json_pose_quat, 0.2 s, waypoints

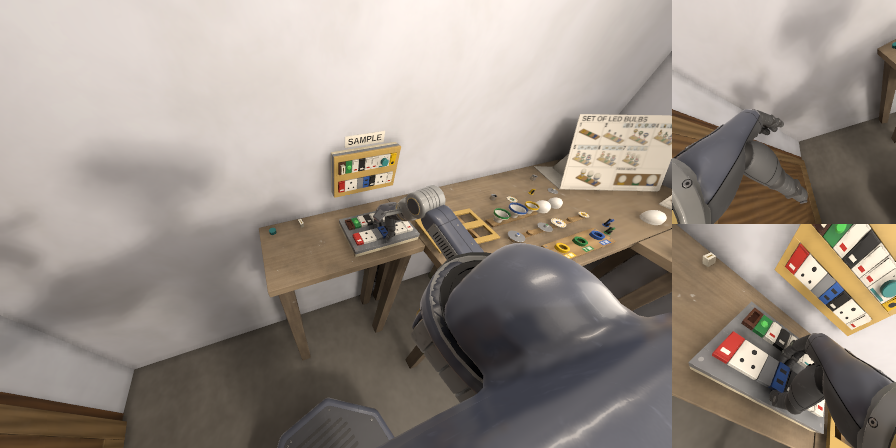R 435 -472 44, 0 0 -100, 96 -27 0, 43, tips 14 17 124, 23 74 125, 6 75 125, -10 42 56, -22 41 51. L 390 321 314, 0 0 -100, -100 0 0, 96, tips 15 12 123, 21 -106 124, 4 -106 125, -13 -107 122, -28 -104 102. Base. Head -35 45. Camera 99 -46 587, 59 -40 -70, -57 -82 0
{"right": {"position": [0.435, -0.472, 0.044], "rotation": [0.001, 0.796, 0.605, 0.001], "gripper": 0.043, "thumb": [0.014, 0.017, 0.124], "index": [0.023, 0.074, 0.125], "middle": [0.006, 0.075, 0.125], "ring": [-0.010, 0.042, 0.056], "little": [-0.022, 0.041, 0.051]}, "left": {"position": [0.390, 0.321, 0.314], "rotation": [0.002, 0.707, -0.707, -0.001], "gripper": 0.096, "thumb": [0.015, 0.012, 0.123], "index": [0.021, -0.106, 0.124], "middle": [0.004, -0.106, 0.125], "ring": [-0.013, -0.107, 0.122], "little": [-0.028, -0.104, 0.102]}, "base": [0.000, 0.000, 0.000], "head": [-0.604, 0.778]}

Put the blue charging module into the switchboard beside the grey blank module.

{"right": {"position": [0.435, -0.472, 0.047], "rotation": [0.001, 0.796, 0.605, -0.001], "gripper": 0.051, "thumb": [0.014, 0.013, 0.124], "index": [0.023, 0.080, 0.125], "middle": [0.006, 0.080, 0.125], "ring": [-0.010, 0.043, 0.058], "little": [-0.022, 0.041, 0.052]}, "left": {"rotation": [0.001, 0.707, -0.707, -0.001]}}
